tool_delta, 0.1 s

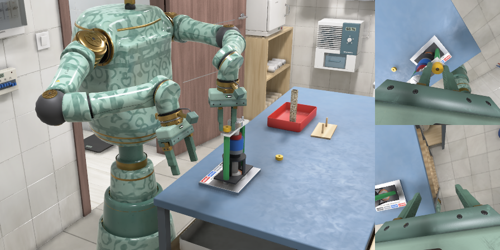R -18 570 1151, 26 96 -15, -51 1 -86, 85. L 114 537 1341, 0 100 0, -100 0 -9, 27. Base. Camera 753, -1 37 93, 100 2 0

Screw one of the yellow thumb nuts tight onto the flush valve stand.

R500500500 L499499500501500559473 B500500500
